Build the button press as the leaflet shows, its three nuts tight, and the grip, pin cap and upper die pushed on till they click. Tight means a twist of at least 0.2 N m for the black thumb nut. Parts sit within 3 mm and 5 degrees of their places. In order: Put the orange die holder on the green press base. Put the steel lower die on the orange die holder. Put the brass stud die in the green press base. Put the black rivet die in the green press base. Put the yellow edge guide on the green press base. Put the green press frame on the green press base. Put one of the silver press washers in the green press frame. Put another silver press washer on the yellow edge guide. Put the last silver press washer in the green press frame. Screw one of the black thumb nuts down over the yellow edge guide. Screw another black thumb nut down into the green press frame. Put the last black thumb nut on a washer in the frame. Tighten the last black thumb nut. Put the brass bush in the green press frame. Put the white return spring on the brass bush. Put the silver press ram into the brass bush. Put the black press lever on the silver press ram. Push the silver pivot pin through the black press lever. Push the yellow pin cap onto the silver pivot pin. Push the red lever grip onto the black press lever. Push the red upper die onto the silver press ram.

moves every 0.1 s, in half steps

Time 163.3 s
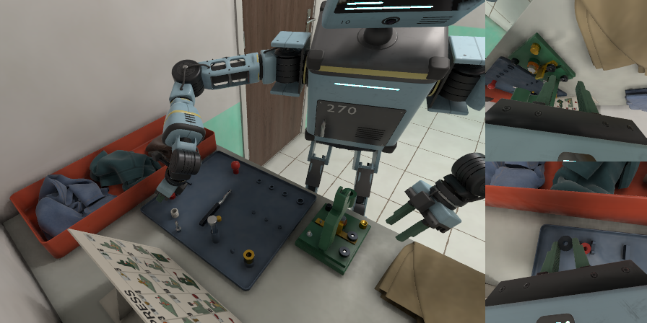C539 R425664405444582515526500597025e450587467 L588647353443582496508500400040e695594364

R556496471502444499500e498492520
R560498470502442499500e498492520
R562496469500442500500e498494520
R562496469499444498500
R562496469499446498500
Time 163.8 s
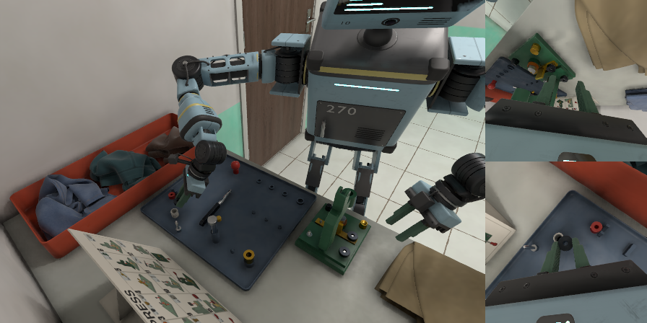C539 R442663397445582484472500596025e449586472 L588647353444582496508500400040e695594364

R562496469500444500500
R565498469500442500500
R566496470500442500500
R563496473500444500500
R566496473500444500500e499492506
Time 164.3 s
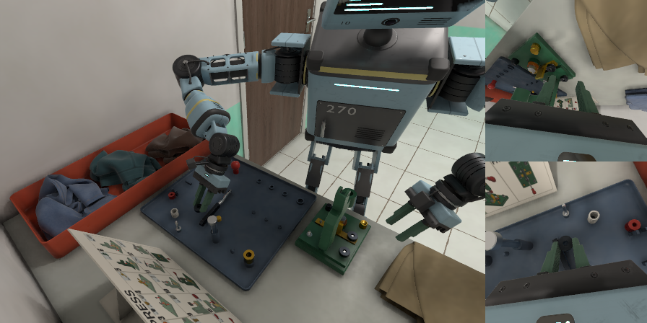C539 R460662389461582458426500567025e449586475 L588647353443582496508500400040e695594364

R567496472500444500500
R567496472502444499500
R570498475502444499500
R568496476500444500500
R565496476500444500500
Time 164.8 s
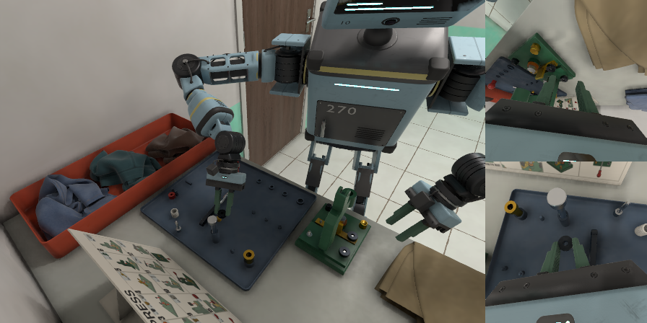C539 R479661382488582444402499519025e449585474 L588647353444582496508500400040e695594364

R567496478502444499500
R568496479502444499500
R568496479500444500500
R566496480500444500500
R566494480500444500500e504492461
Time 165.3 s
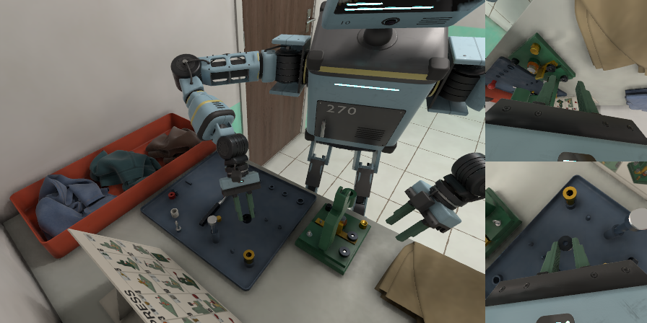C539 R497660376519582446406500466025e450582465 L588647353444582496508500400040e695594364

R567496482500442500500e508494453
R567498482500442500500
R566494483500444500500
R567494485502442499500
R567496485502440499500
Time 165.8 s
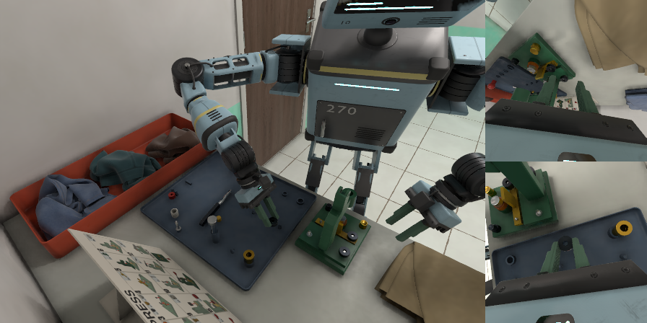C539 R516658371544582464437500422025e454581450 L588647353444582496508500400040e695594364

R567496485500442500500
R566496486500444500500
R564494487499442498500
R561496487499442498500
R554502488500450500500
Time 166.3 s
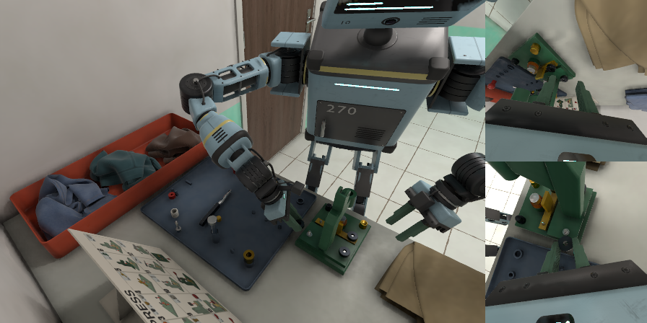C539 R534657368557582493488500401025e462587432 L588647353444582496508500400040e695594364

R541508490500462500500
R525510496500478500500
R510512497498490501500e512502486
R502508499e505498493
R500502500e500498500
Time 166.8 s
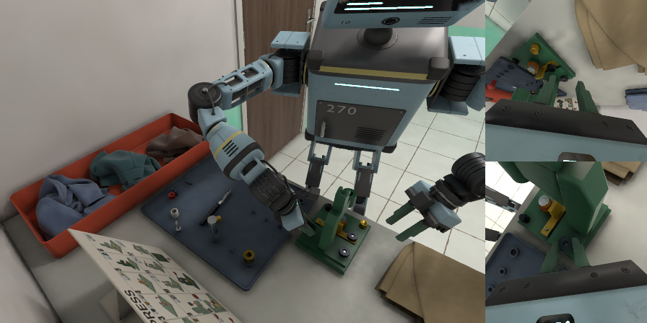C539 R540660366557582504508500400025e468589424 L588647353444582496508500400040e695594364

hold
hold
hold
R499502498502498499500
R499504498
R500506500
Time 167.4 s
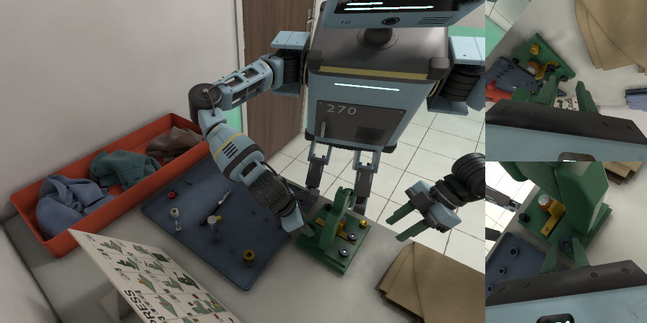C539 R540660366557582505509500400025e469590424 L588647353444582496508500400040e695594364

R498508501
R498510501
R500510500
R500510500503500500500
R500508500
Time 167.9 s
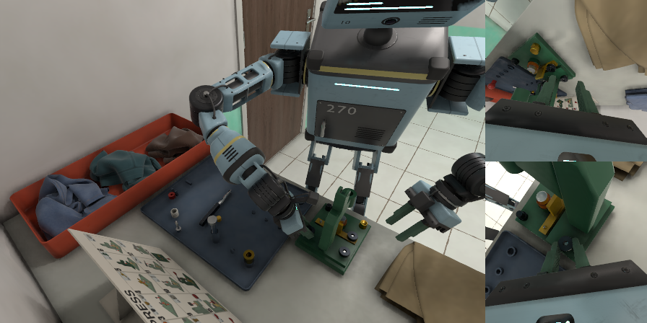C539 R540663366557582506509501400025e469591424 L588647353444582496508500400040e695594364

R500504500500500500500
hold
hold
R500504500500512500500
R500506500500526500500
R500506500500536500500
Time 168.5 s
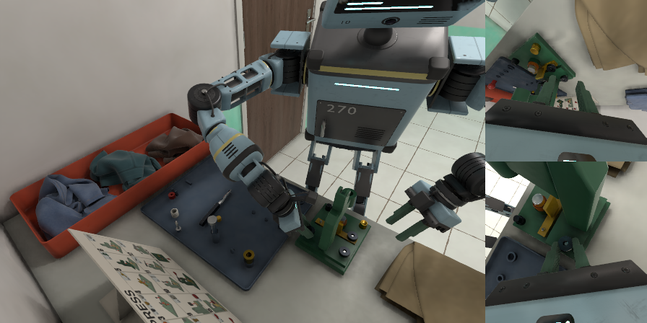C539 R540663366558582498496501400025e467591426 L588647353443582496508500400040e695594364

R500506500500542500500
R500506500500544500500e487474516
R500506500500542500500
R499506498501538502500
R499508498501530502514
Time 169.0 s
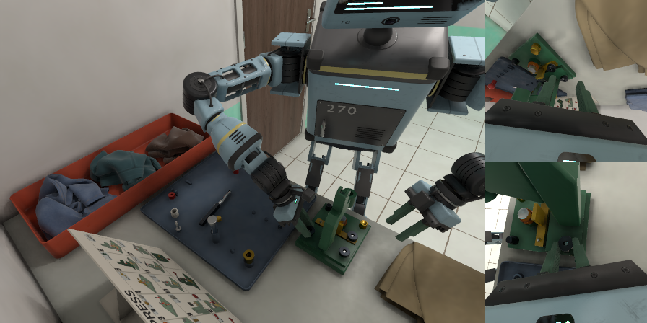C539 R540663366553581477459501409025e464584430 L588647353443582496508500400040e695594364

R499506498500518500504
R502504499
hold
hold
hold
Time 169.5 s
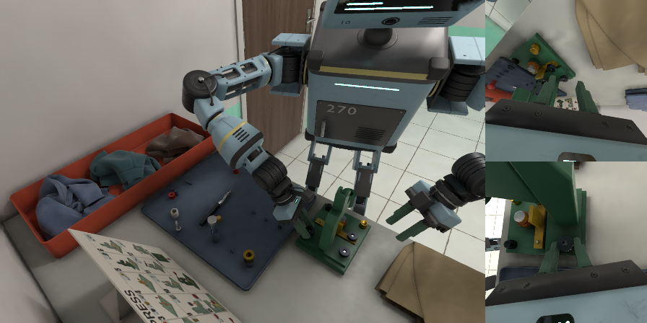C539 R540664366552582475455501411029e464583429 L588647353443582496508500400040e695594364

hold
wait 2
R507498502
R509498505
R496498508
R486500511
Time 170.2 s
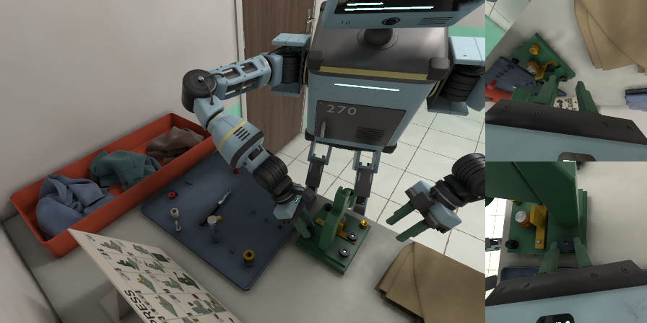C539 R540663367552582474454501411029e464582430 L588647352443582496508500400040e695594364

R484500505
R491500495
R504500486
R519500482498500501500e515494478
R524500478e520492471
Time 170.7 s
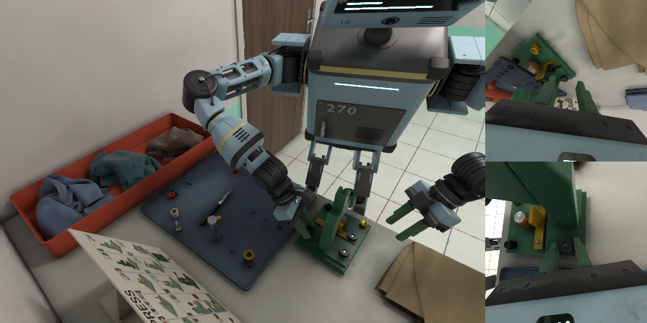C539 R541663366552582475455501411029e465582429 L588647353444582496508500400040e695594364

R523498481e517494476
R517498492e510496487
R509498505e502496499
R494502515e492498512
R480502516e487498518
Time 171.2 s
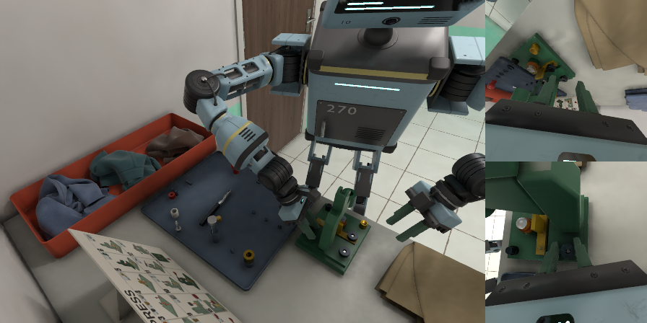C539 R543663365552581474455500411029e466581427 L588647352443582496508500400040e695594364

R475502520e483502524
R477502519e483502524
R481502505e493502511
R491500495
R504500486
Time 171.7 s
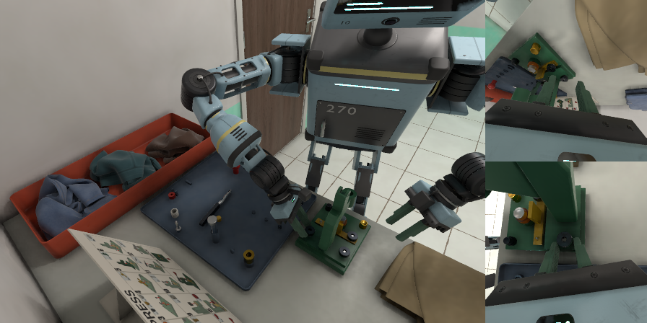C539 R539663367552582474455501411029e463582431 L588647353443582496507500400040e695594364

R519500482
R524498478
R523498481
R517498492
R509498505
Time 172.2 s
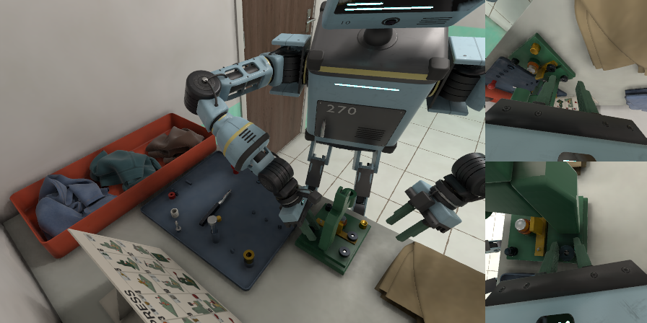C539 R544663364552582474455501411029e467582426 L588647353444582496508500400040e695594364

R496502514
R480502516
R475502520
R477502519
R481500505
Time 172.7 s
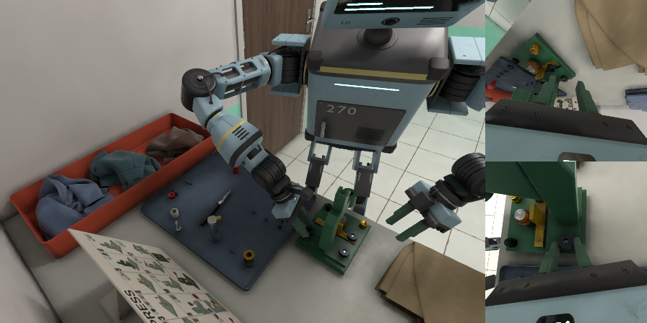C539 R539663367552581474454500411029e464582430 L588647353443582496508500400040e695594364

R491500495
R506500485
R519500482e515496478
R524500478e517494476
R525500483e517496476
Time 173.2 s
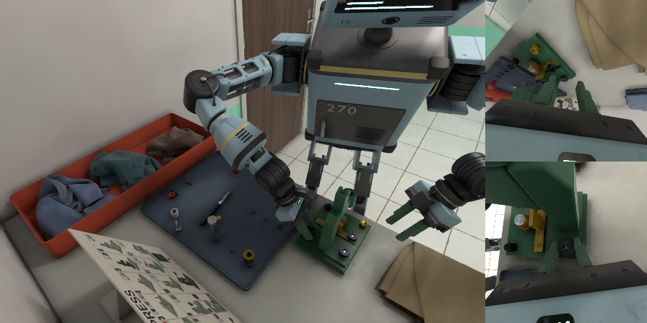C539 R543663365552582475455501411029e466582428 L588647353443582496508500400040e695594364

R518500493e510494487
R509500505e502492499
R494500512e493494508
R481502515
R474500518
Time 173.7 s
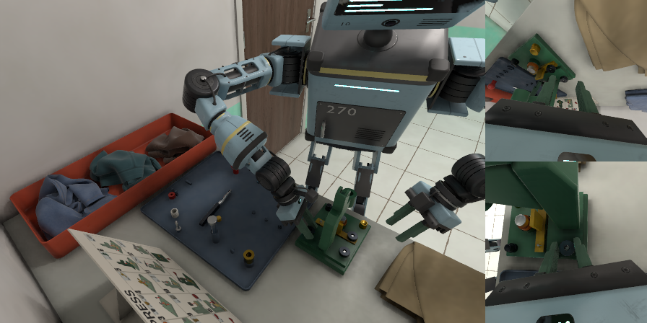C539 R542663366552582474455500411029e466581427 L588647352444582496508500400040e695594364

R477500519
R482500507
R491500495
R504500486
R519500482
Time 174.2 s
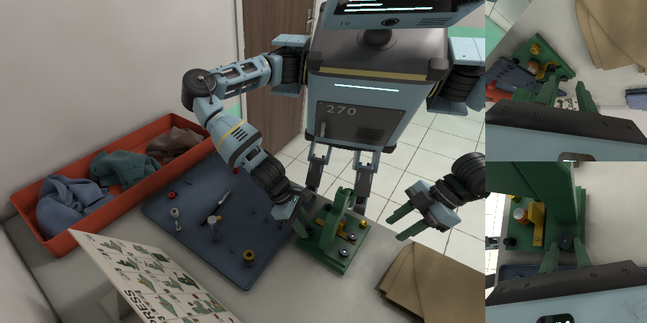C539 R539664366552582474455501411029e464582430 L588647353444582496508500400040e695594364

R525500480
R526498482
R518498491
R509498505
R494500515
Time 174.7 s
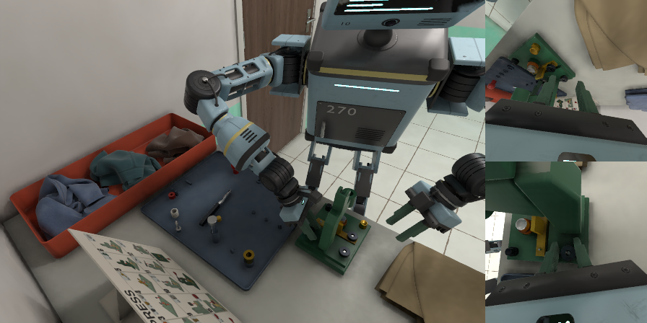C539 R544663365552582474455500411029e467581426 L588647352444582496508500400040e695594364

R481500515e488496517
R475502520e485496522
R477502519
R481502505
R491500495
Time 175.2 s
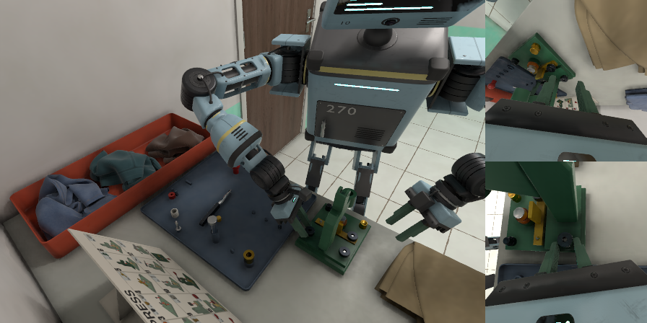C539 R538664367552582474454500411029e464581430 L588647353443582496508500400040e695594364

R504500486
R518498483
R524498478
R526498482
R518498491
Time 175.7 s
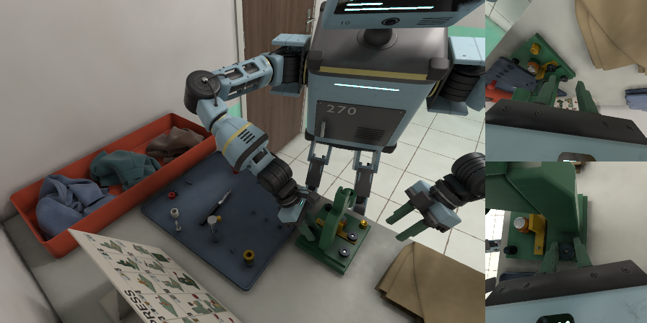C539 R544664364552582475455501411029e467582426 L588647353444582496508500400040e695594364

R509500505
R494500515
R481500518
R475502520
R477502519e485498522
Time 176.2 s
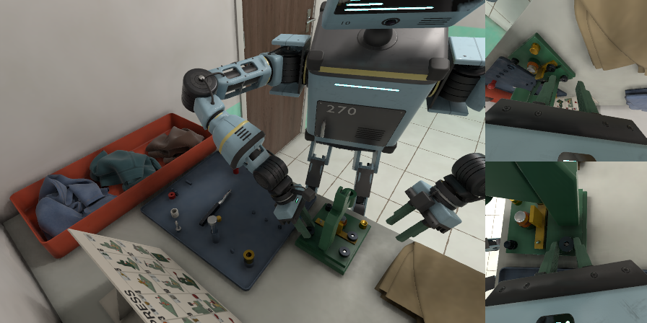C539 R540664367552581473454500411029e464581429 L588647353443582496508500400040e695594364

R482500507e493500511
R491500495e500504500
R504500486e507504489
R519500482e515498478
R525500480
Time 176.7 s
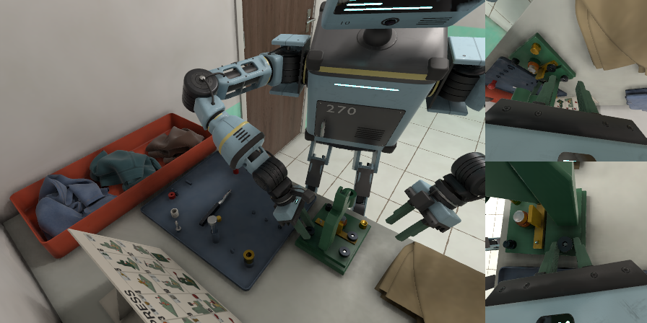C539 R541664366552582475455501411029e465581428 L588647353444582496508500400040e695594364

R525498480
R519498492
R511498504
R506500508
hold
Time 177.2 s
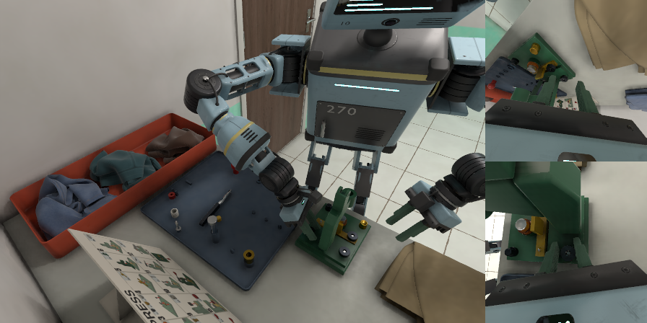C539 R544664365552582474454500411029e467580425 L588647352444582496508500400040e695594364

hold
R490500510
R480498516
R475498520
R475500517
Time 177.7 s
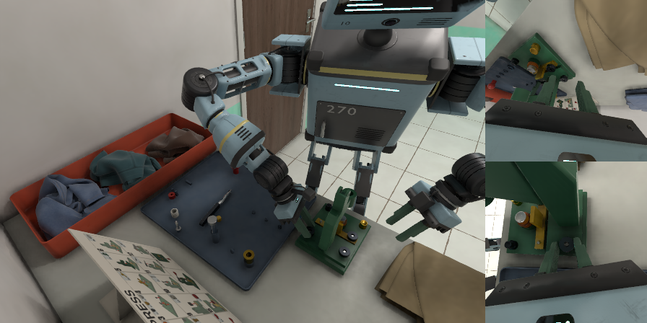C539 R540663367552581473454500411029e465580429 L588647353443582496508500400040e695594364

R482502507
R491500495
R506500485
R519500482
R522498480
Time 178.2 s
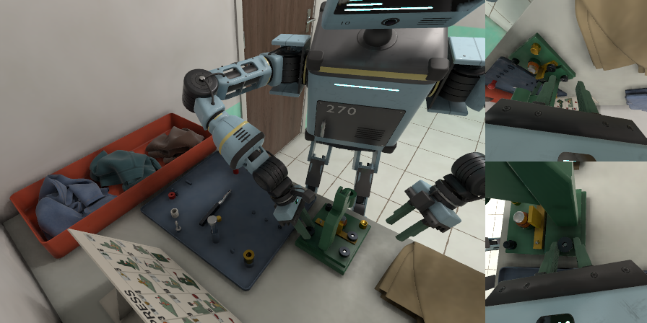C539 R541664366552582475455501411030e465582429 L588647353444582496508500400040e695594364

R525498483e520492474
R519498492
R509498505
R494502515
R480502516
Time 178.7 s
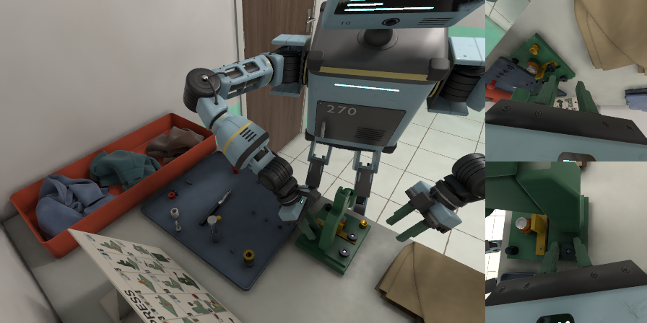C539 R543663365552581474455500411029e467580426 L588647352443582496508500400040e695594364

R474502518
R477502519
R482500507
R491500492
R506500485
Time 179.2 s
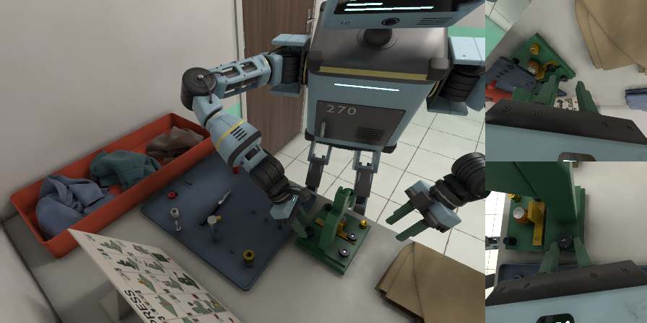C539 R539663367552582474455501411029e464581430 L588647353443582496508500400040e695594364

R518500483
R524500478
R525500480
R518498493e513490484
R509498505e503486498
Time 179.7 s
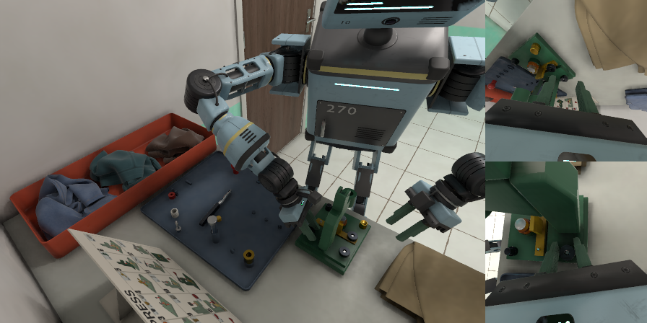C539 R544663364552582474455501411029e467580425 L588647353443582496508500400040e695594364

R494500512e495494507
R481504518e485500520
R475502520e482502525
R475500517e485502522
R481502508
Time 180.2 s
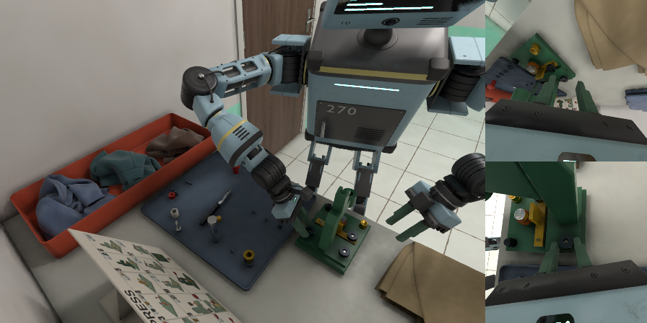C539 R539663368552581474454500411029e464580430 L588647353444582496508500400040e695594364

R491502495
R506500485
R520500484
R523498481
R523498481
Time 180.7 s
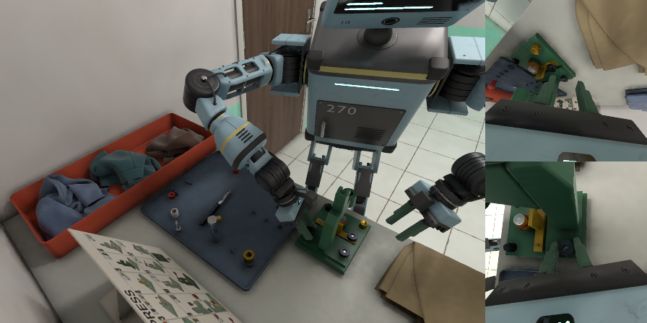C539 R542664365552582475455501411029e466581427 L588647353444582496508500400040e695594364

R519498492
R509498505
R496500514
R481502518
R473504521
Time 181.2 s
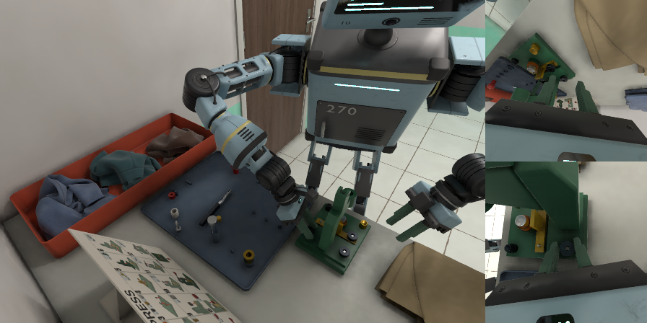C539 R542663366552581474454500411029e466580427 L588647352443582496508500400040e695594364

R474502518
R482502507
R491500495e500500500
R504500486e507498489
R518500483e515498478
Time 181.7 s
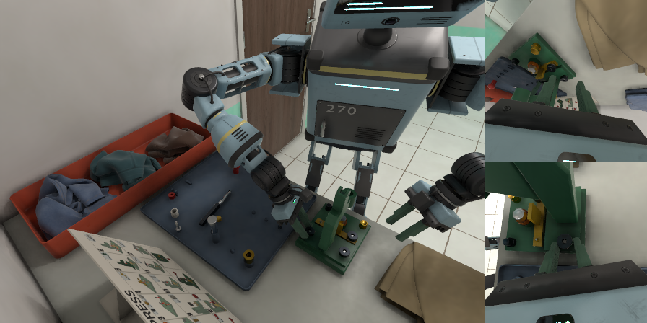C539 R540664366552582474455501411029e464581429 L588647353444582496508500400040e695594364

R525500480
R523500481
R518498491
R509498505
R496500514
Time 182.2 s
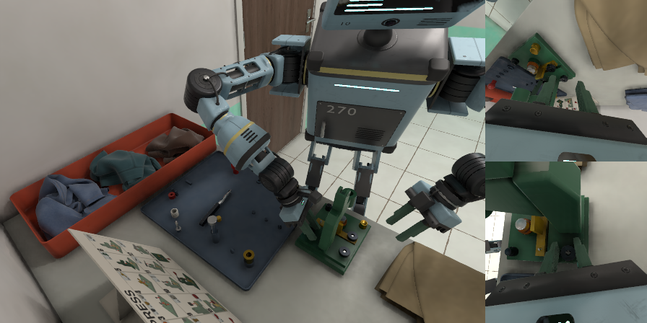C539 R544664365552582474455500411029e467580425 L588647352443582496508500400040e695594364

R481500515
R475500520
R475500520
R482502507
R492502493
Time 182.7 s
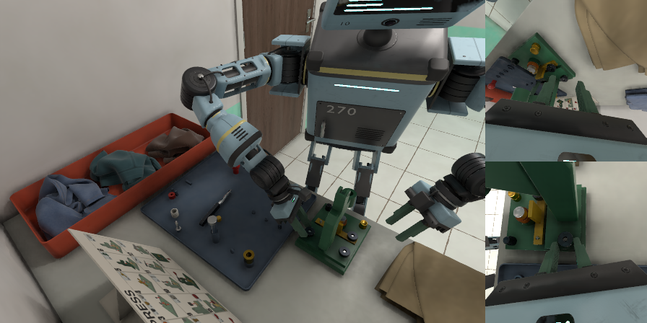C539 R538664367552582474454500411029e464580430 L588647353443582496508500400040e695594364

R506498485
R519498482
R522500480e518494475
R522500483e518492478
R519500492e512492486
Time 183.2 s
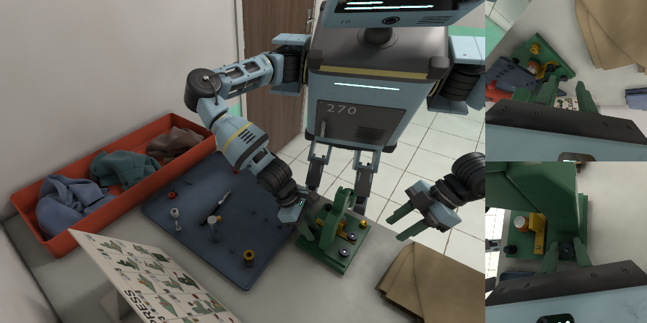C539 R544664364552582475455501411029e467580426 L588647353443582496508500400040e695594364

R511500504e503492495
R494500515e493496508
R480498516e485500520
R474500518e482502525 Le497492500
R474500518e481502528
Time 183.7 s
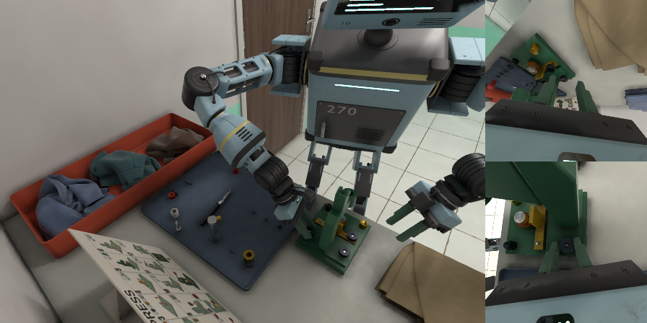C539 R540664367552581474455500411029e465579428 L588647352444582496508500400040e695594364

R481500508e488504517
R489502496e495506507
R504500486e507504489
R519498482e515494478
R525498477
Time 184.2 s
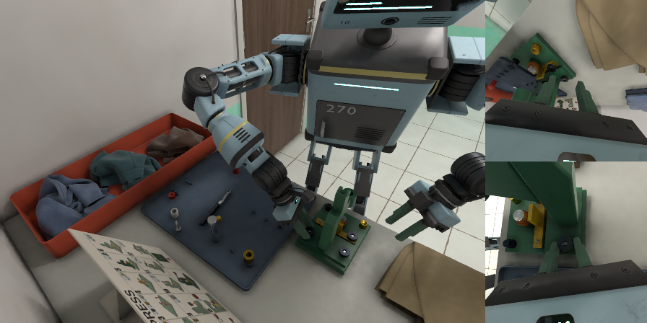C539 R541664366552582475455501411030e465580428 L588647353444582496507500400040e695593364

R527498479
R521500491
R512500503
R505500506
hold
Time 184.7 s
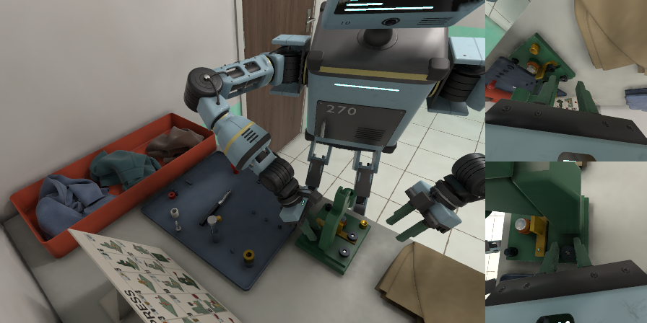C539 R544664365552582474455500411029e468579425 L588647352444582496508500400040e695593364

hold
R490500510
R480500516
R473502521
R474502518
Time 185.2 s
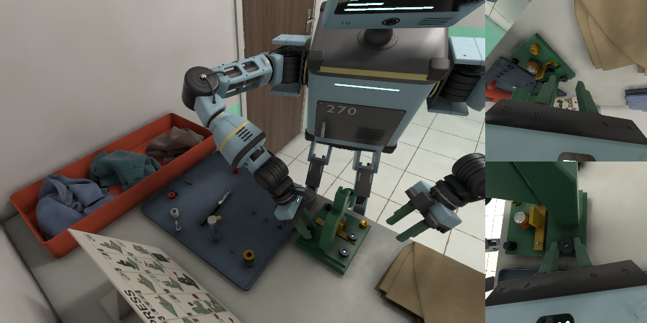C539 R541664367552581473455500411030e465579428 L588647353443582496508500400040e695593364

R479502509
R489500496
R504498486
R519500482
R525498477
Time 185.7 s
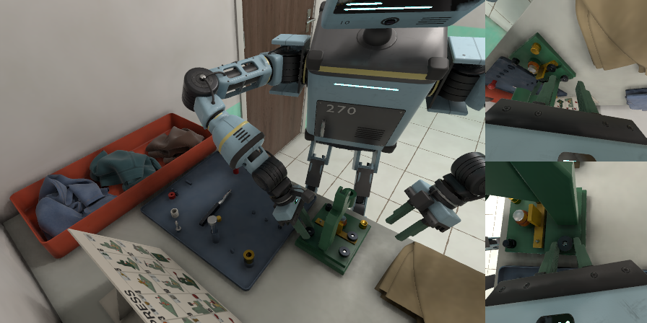C539 R541664366552582475455501411030e465580428 L588647353444582496507500400040e695593364

R527500479
R521498491
R511500504e507486492
R494502512
R482500517
